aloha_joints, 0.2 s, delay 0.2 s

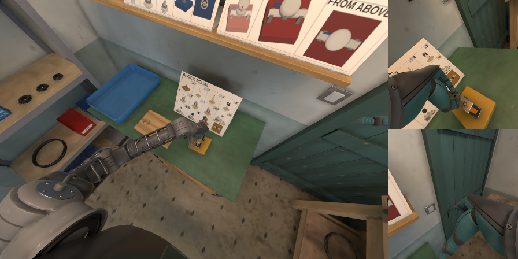R joints 113 61 -84 121 -115 98 -55, 539 -258 612, 49 29 -82, 50 -87 0, 96, tips 15 -12 123, 21 106 124, 4 106 125, -13 107 122. L joints 10 33 -31 111 26 -64 13, 492 150 148, 0 0 -100, -90 43 0, 9, tips 15 -30 124, 16 -64 125, 6 -43 70, -10 -40 66. Torso joints 523. Base. Head 31 64. Camera 213 31 847, 38 22 -90, 51 -86 0
[0.182, 0.568, -0.547, 1.934, 0.445, -1.124, 0.233, 0.09, 0.015, -0.030, 0.124, 0.016, -0.064, 0.125, 0.006, -0.043, 0.070, -0.010, -0.040, 0.066, 1.975, 1.063, -1.461, 2.106, -2.015, 1.715, -0.967, 1.00, 0.015, -0.012, 0.123, 0.021, 0.106, 0.124, 0.004, 0.106, 0.125, -0.013, 0.107, 0.122, 0.523, 0.000, 0.000, 0.000, 0.533, 1.115]

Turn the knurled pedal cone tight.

[0.182, 0.570, -0.547, 1.933, 0.452, -1.119, 0.225, 0.07, 0.014, -0.030, 0.124, 0.016, -0.064, 0.125, 0.006, -0.043, 0.075, -0.010, -0.040, 0.067, 1.976, 1.063, -1.461, 2.106, -2.015, 1.715, -0.967, 1.00, 0.015, -0.012, 0.123, 0.021, 0.106, 0.124, 0.004, 0.106, 0.125, -0.013, 0.107, 0.122, 0.523, 0.000, 0.000, 0.000, 0.533, 1.115]
